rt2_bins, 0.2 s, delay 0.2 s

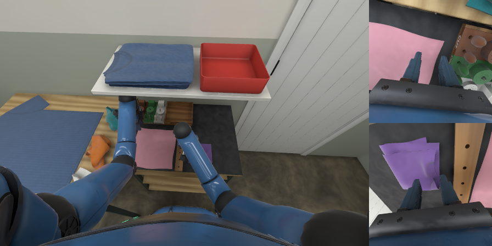R 459 -18 63, 13 -21 -97, -1 98 -21, 40. L 589 296 72, 0 0 -100, 100 0 0, 38. Head 3 54. Camera 103 4 794, 58 3 -81, 5 -100 0

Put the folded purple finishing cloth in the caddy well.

0 128 125 129 134 130 128 148 128 128 128 128 128 128 151 128 128
